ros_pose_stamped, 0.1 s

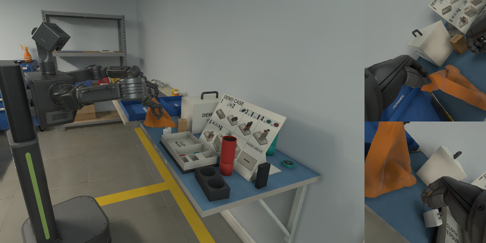R 539 -214 902, 10 -1 -99, 98 -15 10, 0, tips 13 46 101, 18 53 105, 3 38 104, -10 43 102, -23 45 92. L 616 -71 978, 14 -10 -98, -79 59 -17, 0, tips 13 -35 105, 17 -47 105, 4 -45 107, -10 -40 103, -23 -41 92. Base. Camera -160 -1262 1357, 61 71 -36, 77 -64 3
right_pose: {position: {x: 0.5390, y: -0.2143, z: 0.9017}, orientation: {x: 0.757, y: 0.651, z: 0.034, w: 0.039}}
right_gripper: {position: 0.0000}
right_thumb: {thumb_x: 0.0135, thumb_y: 0.0461, thumb_z: 0.1011}
right_index: {index_x: 0.0179, index_y: 0.0533, index_z: 0.1051}
right_middle: {middle_x: 0.0032, middle_y: 0.0383, middle_z: 0.1038}
right_ring: {ring_x: -0.0104, ring_y: 0.0428, ring_z: 0.1022}
right_little: {little_x: -0.0228, little_y: 0.0447, little_z: 0.0917}
left_pose: {position: {x: 0.6162, y: -0.0710, z: 0.9776}, orientation: {x: -0.447, y: 0.890, z: -0.078, w: 0.040}}
left_gripper: {position: 0.0000}
left_thumb: {thumb_x: 0.0128, thumb_y: -0.0353, thumb_z: 0.1051}
left_index: {index_x: 0.0173, index_y: -0.0469, index_z: 0.1047}
left_middle: {middle_x: 0.0038, middle_y: -0.0446, middle_z: 0.1067}
left_ring: {ring_x: -0.0105, ring_y: -0.0397, ring_z: 0.1026}
left_little: {little_x: -0.0232, little_y: -0.0412, little_z: 0.0917}
base: {forward: 0.0000, left: 0.0000, turn_left: 0.000}

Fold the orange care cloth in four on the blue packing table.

right_pose: {position: {x: 0.5390, y: -0.2141, z: 0.9012}, orientation: {x: 0.758, y: 0.651, z: 0.034, w: 0.039}}
right_thumb: {thumb_x: 0.0131, thumb_y: 0.0411, thumb_z: 0.1030}
right_index: {index_x: 0.0176, index_y: 0.0519, index_z: 0.1047}
right_middle: {middle_x: 0.0032, middle_y: 0.0406, middle_z: 0.1042}
right_ring: {ring_x: -0.0104, ring_y: 0.0433, ring_z: 0.1023}
right_little: {little_x: -0.0232, little_y: 0.0443, little_z: 0.0917}
left_pose: {position: {x: 0.6163, y: -0.0712, z: 0.9775}, orientation: {x: -0.447, y: 0.890, z: -0.078, w: 0.040}}
left_thumb: {thumb_x: 0.0148, thumb_y: -0.0589, thumb_z: 0.0945}
left_index: {index_x: 0.0168, index_y: -0.0375, index_z: 0.1009}
left_middle: {middle_x: 0.0039, middle_y: -0.0358, middle_z: 0.1024}
left_ring: {ring_x: -0.0105, ring_y: -0.0398, ring_z: 0.1025}
left_little: {little_x: -0.0229, little_y: -0.0414, little_z: 0.0918}
base: {forward: 0.0001, left: -0.0001, turn_left: 0.000}
